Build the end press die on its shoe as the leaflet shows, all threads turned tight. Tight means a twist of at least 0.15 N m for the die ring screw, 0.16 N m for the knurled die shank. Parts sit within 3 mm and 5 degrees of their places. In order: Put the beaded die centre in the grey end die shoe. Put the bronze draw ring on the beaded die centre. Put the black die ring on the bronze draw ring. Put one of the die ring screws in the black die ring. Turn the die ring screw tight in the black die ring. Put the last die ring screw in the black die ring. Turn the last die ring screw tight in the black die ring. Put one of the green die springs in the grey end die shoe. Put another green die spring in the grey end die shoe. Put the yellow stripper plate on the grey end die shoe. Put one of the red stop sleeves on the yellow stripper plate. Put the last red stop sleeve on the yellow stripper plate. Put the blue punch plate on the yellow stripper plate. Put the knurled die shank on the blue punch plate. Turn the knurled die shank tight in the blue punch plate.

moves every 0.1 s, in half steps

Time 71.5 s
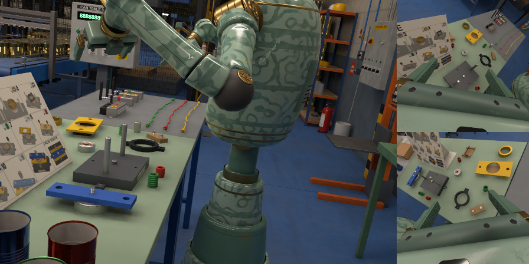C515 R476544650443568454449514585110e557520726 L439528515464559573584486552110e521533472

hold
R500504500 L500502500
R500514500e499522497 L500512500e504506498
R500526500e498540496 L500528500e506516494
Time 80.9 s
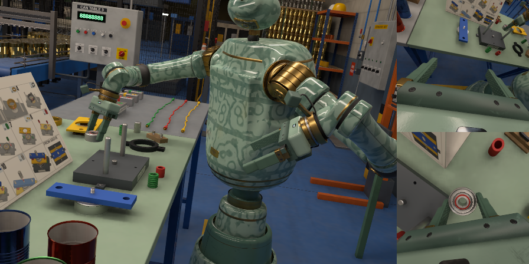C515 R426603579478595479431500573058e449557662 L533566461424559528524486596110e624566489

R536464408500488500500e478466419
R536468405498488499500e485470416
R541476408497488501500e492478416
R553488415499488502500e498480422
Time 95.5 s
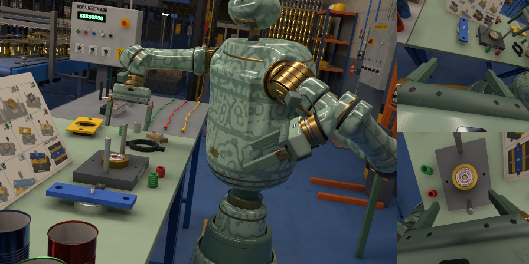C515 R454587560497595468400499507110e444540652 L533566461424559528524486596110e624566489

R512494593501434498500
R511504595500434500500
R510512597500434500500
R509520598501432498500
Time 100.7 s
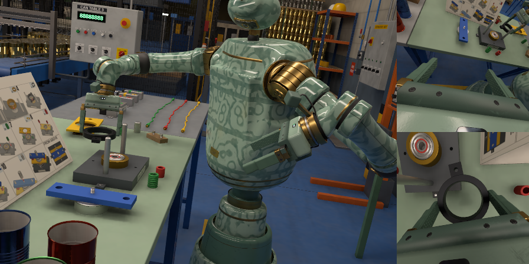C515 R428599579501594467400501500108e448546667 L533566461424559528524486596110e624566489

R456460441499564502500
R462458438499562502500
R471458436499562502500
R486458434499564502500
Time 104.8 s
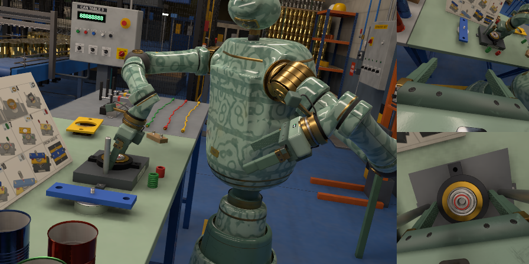C515 R449610547467594504510500599110e451541613 L533566461424559528524486596110e624566489

hold
R500498500
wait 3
R514484499
R529468499
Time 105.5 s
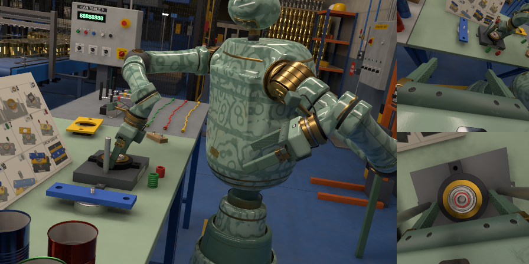C515 R451608546467594504510500599110e451540613 L533566461424559528524486596110e624566489

R535452504500502500500
R536442514499504497500
R532432536499506495500
R524428558500510493500
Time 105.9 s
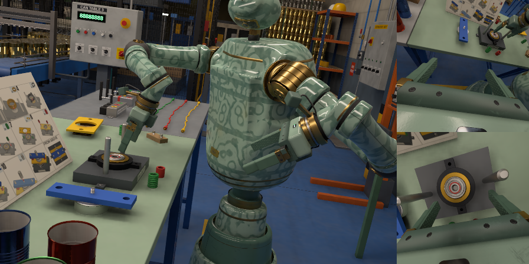C515 R458595551469595504514500599110e449533615 L533566461424559528524486596110e624566489

R513430575500510493500
R504438586501510491500
R495450595501512491500
R490458599501512491500
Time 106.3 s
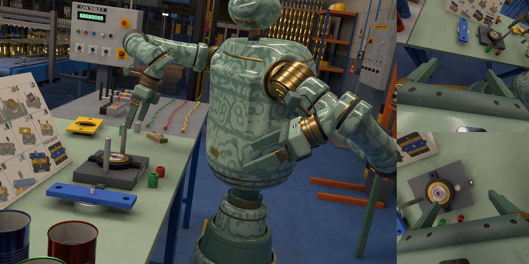C515 R458583570475597505521500598110e445525631 L533566461424559528524486596110e624566489

R487466600498510492500
R485472603498510492500
R482478604500512493500
R480484604501512491500
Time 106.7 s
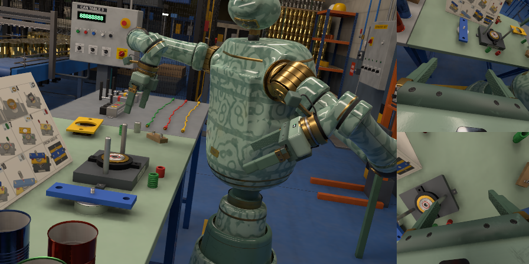C515 R455578589480598505528501596110e445523655 L533566461424559528524486596110e624566489

R480492604501510491500
R479496606500510493500
R480502607498510492500
R481508605498510492500
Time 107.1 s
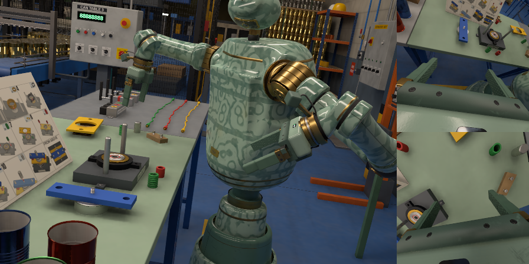C515 R451577614487599505536500593110e452524681 L533566461424559528524486596110e624566489

R481514605498512492500
R482518604500512493500
R484524602499510495500
R486530601497510493500
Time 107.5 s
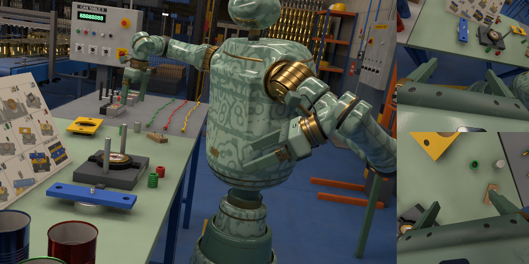C515 R447582635493600503543500590110e467529702 L533566461424559528524486596110e624566489

R490538599498510492500
R492544595499510495500
R497550591499510495500
R503552588497510493500
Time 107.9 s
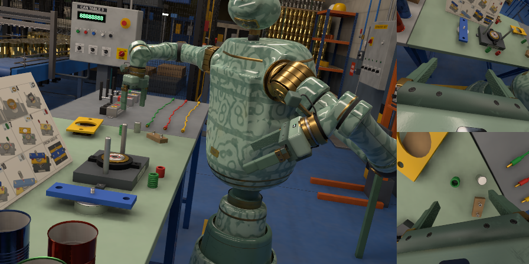C515 R446592656498600501549500587110e485533715 L533566461424559528524486596110e624566489

R508550580499508495500
R508542568499506497500e556508524
R507524551e541508517
R503510534e529506510
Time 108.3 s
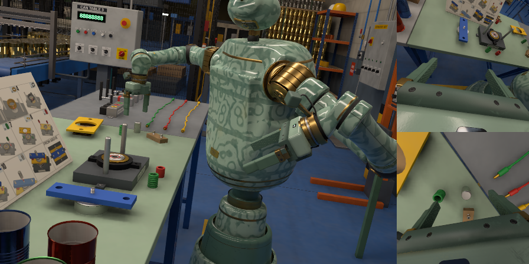C515 R447599669500600500552500585110e497535720 L533566461424559528524486596110e624566489

R501502517
hold
hold
hold
hold
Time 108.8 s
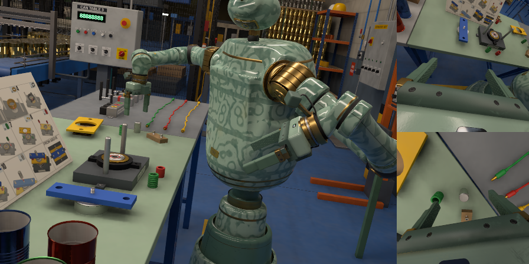C515 R447599670500600500553500585110e499535720 L533566461424559528524486596110e624566489

hold
R498500499
hold
hold
hold
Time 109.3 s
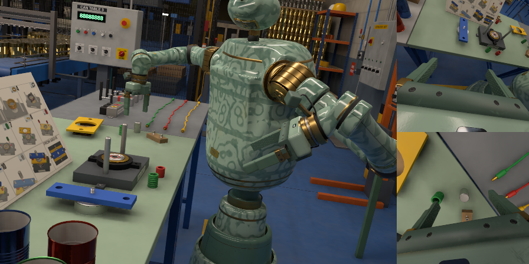C515 R447599670500600500552500585110e499535720 L533566461424559528524486596110e624566489

B500503498
B501510493
B503521485
B505532477
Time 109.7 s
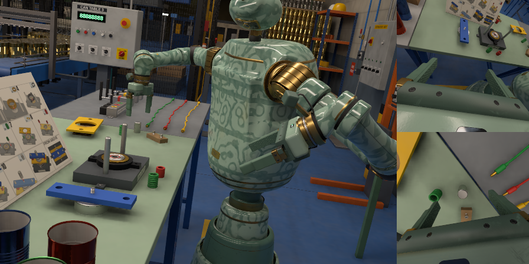C515 R451600668500600500555500583110e502535717 L531566457425559530527486595110e623566483

B507541471
B508548466
B508552463
B509553461
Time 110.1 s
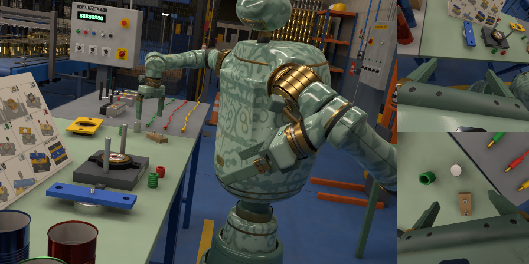C515 R464599658500600500563500577110e519535703 L522566440428559538537486592110e616566458

B509552462
B508548465
B506543470
B505535476
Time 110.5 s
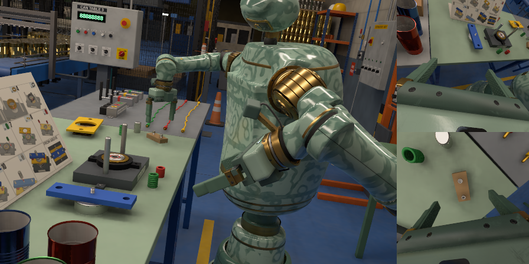C515 R474599649500600500570500571110e535535686 L512566426432559544545486588110e606566433

B504524483
B502513490
hold
hold
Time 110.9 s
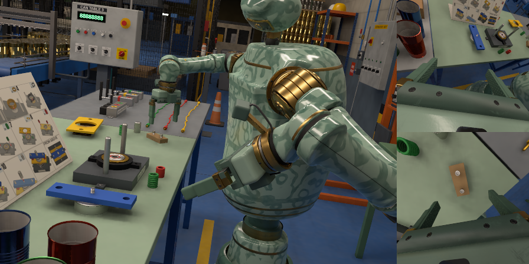C515 R478599645500600500573500569110e540535680 L508566421434559546548486586110e602566424

hold
hold
hold
hold
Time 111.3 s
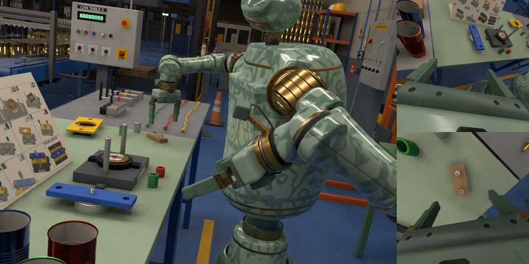C515 R478599645500600500573500569110e540535680 L508566421434559546548486587110e603566425

hold
R501510498500500500460
R502518497500500500460
R501518498500500500460
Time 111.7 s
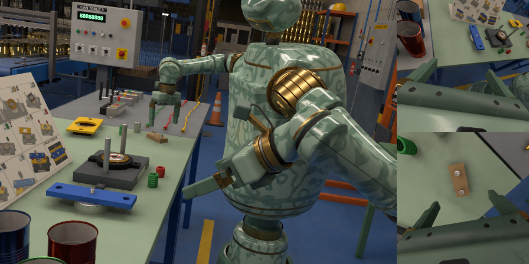C515 R478601645500600500573500569110e540535680 L508566421434559546548486587110e603566425

R500514500
hold
R502502501500500500460
R502500501499500502460
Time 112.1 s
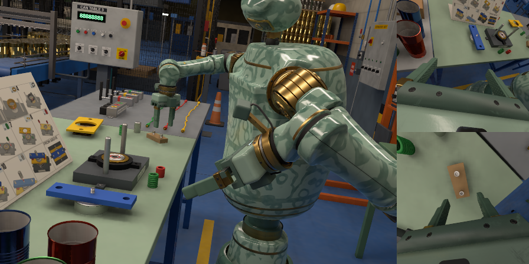C515 R478603645500600500573500569047e540535680 L508566421434559546548486587110e603566425

R500500500499500502461
R500498500
hold
hold
hold
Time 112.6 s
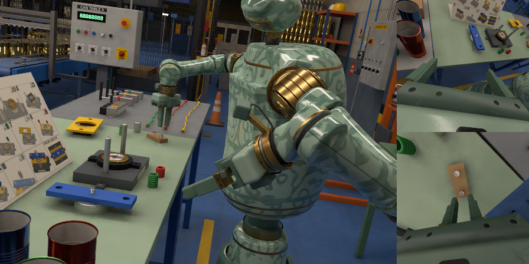C515 R478603645500600500573500569023e540535680 L508566421434559546548486587110e603566425

R497514498
R495528497501502498500
R497532498
R500530500500500500500
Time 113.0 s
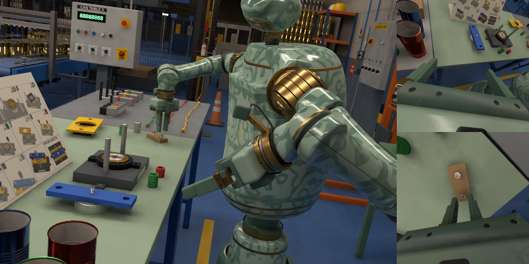C515 R477608644501600500573499568023e537535680 L508566421434559546548486587110e603566425

R501526498
R501520498
R500510500
hold
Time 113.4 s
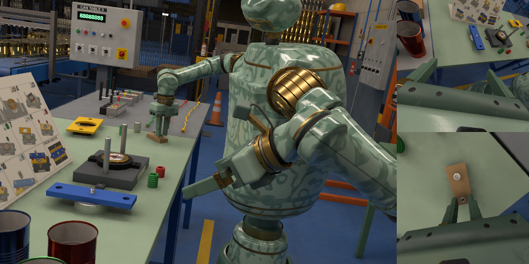C515 R477612644500600500573500568023e536535680 L508566421434559546548486587110e603566425

hold
R500500500500500500477
R500500500
hold
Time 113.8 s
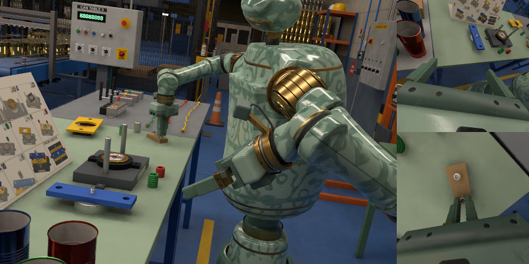C515 R477612644500600500573500568012e536535680 L508566421434559546548486587110e603566425

hold
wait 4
R500496500
R500480500
R501460498
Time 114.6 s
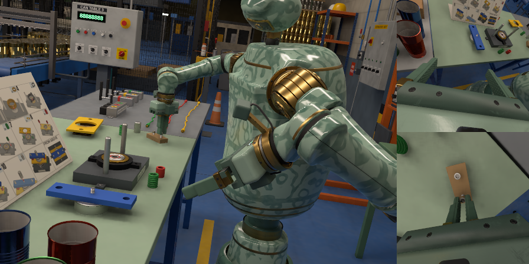C515 R477610644500600500573500568012e537535680 L508566421434559546548486587110e603566425

R501448491500494500500
R499446478500486500500
R495450450500472500500
R490458422500458500500
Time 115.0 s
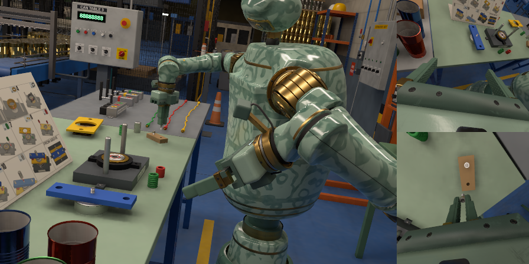C515 R477599637500600500562500579012e536534680 L508566421434559546548486587110e603566425

R487468404501450498500
R489476398501446498500
R488482395498446499500
R489486393497448501500e400490461
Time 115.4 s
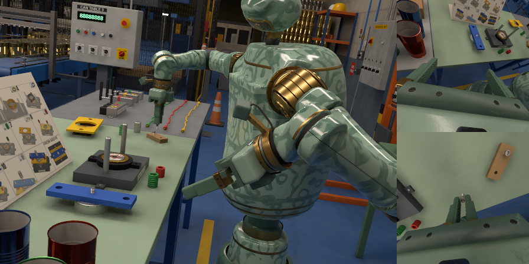C515 R474594617500600501531499595012e516534676 L508566421434559546548486587110e603566425

R489488393497448501500e396486448
R486488394500446500500e396486440
R487492392498446499500e401490432
R487494392498448499500
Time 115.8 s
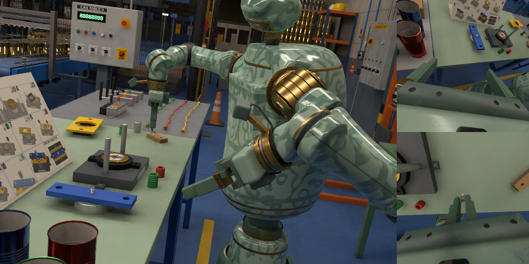C515 R471592592500600501487499599012e494531663 L508566421434559546548486587110e603566425

R487494392497448501500
R487496392499448502500
R487500392499448502500
R487502392498446499500
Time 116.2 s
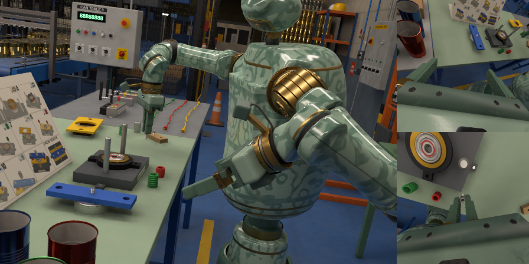C515 R469591571500600501454499589012e476529643 L508566421434559546548486587110e603566425

R486508394498446499500
R487516397497450501500
R488528411497458501500
R491538429497466501500
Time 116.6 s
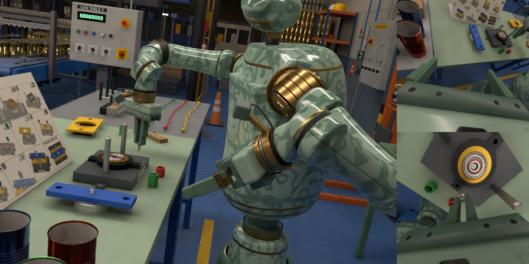C515 R466596548500600501423500564012e468530621 L508566421434559546548486587110e603566425

R494538459499480502500
R496532484
R498520496
hold
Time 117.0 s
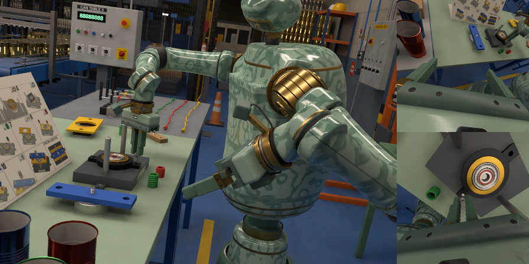C515 R466601544500600500419499559012e466534615 L508566421434559546548486587110e603566425

hold
hold
R501500505
R502504508499500497500
R501506505
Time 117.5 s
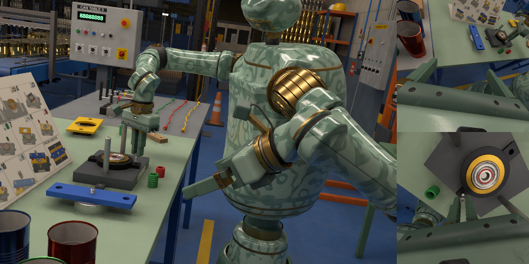C515 R466602545501600500419500559012e466534616 L508566421434559546548486587110e603566425

R499506502500500500500
R500506500
R503508502
R502508501
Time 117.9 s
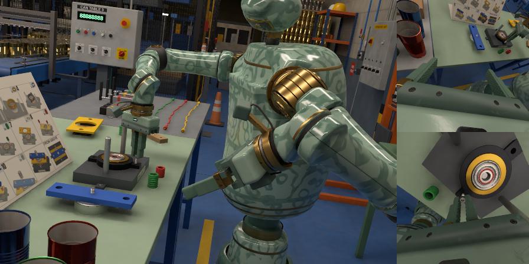C515 R466604545500600500419500559012e466535616 L508566421434559546548486587110e603566425

R500508500
R498510499
R500512500
R500510500
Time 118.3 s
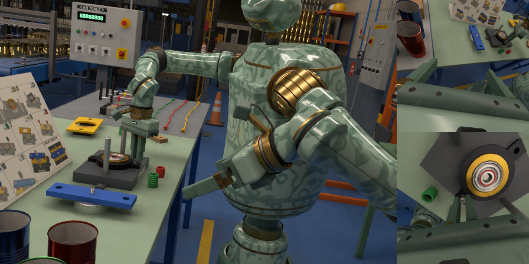C515 R466606545500600500419500559012e466536616 L508566421434559546548486587110e603566425

R502510501
hold
hold
R501502503500500500510
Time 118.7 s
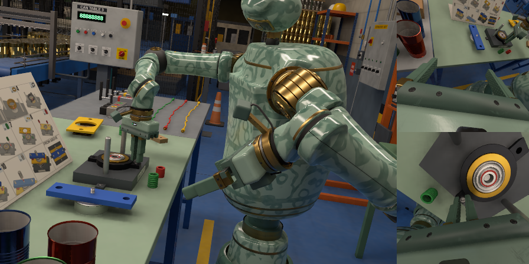C515 R466607545500600500419500559014e466537616 L508566421434559546548486587110e603566425

R499502502500500500507
R500500500500492500500
R500498500500458500500
R502498501500422500500
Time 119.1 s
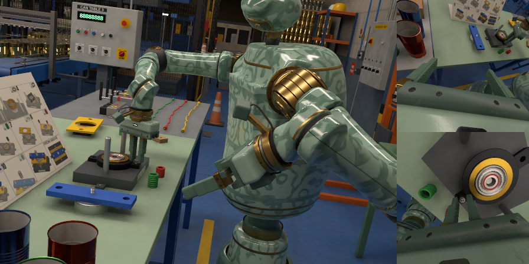C515 R466607545501600500412501548019e466536616 L508566421434559546548486587110e603566425

R500498500500404500500
R500498500500400500500
R500498500500400500500
R500498500500400500500
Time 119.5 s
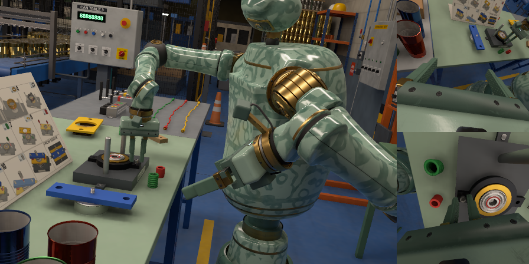C515 R466607545501600500405501468019e466531614 L508566421434559546548486587110e603566425

R500498500500398500500
R500498500500400500500
R502498501500400500500
R500498500500400500500
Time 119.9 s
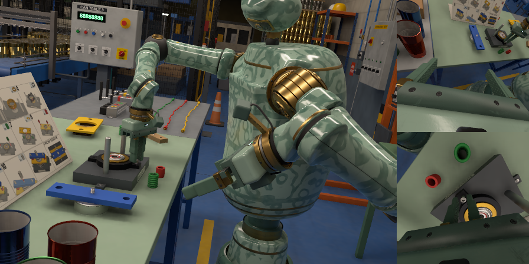C515 R466607545500600500452500412019e466526613 L508566421434559546548486587110e603566425

R502500501500400500500
R500498500500400500500
R500498500500400500500
R500498500500406500500
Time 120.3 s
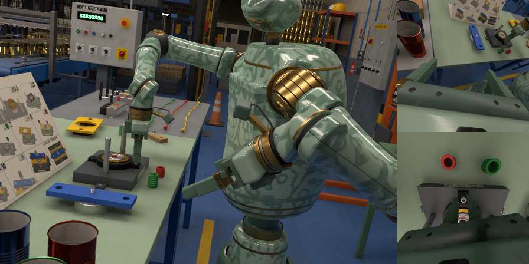C515 R466607545500600500515500401019e466522611 L508566421434559546548486587110e603566425

R502500501500440500500
hold
hold
hold
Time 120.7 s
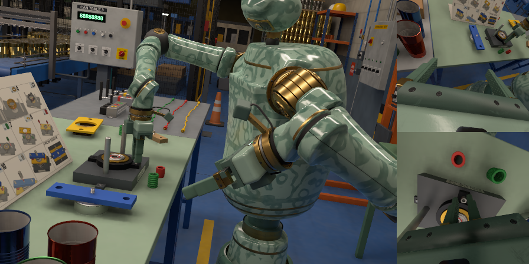C515 R466607545500600500541500409019e467521611 L508566421434559546548486587110e603566425

R500498500500500500490
hold
hold
hold
R499498502500526500497
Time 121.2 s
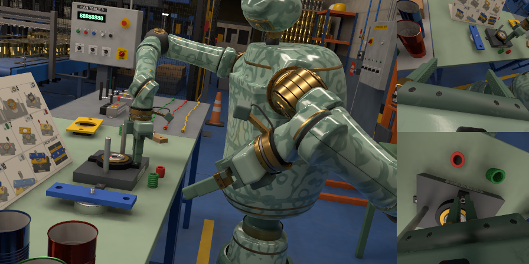C515 R466607544500600500541500409011e466521611 L508566421434559546548486587110e603566425

R499498502500568500500
R499498502500598500500
R499498502500608500500
R498498503500610500500
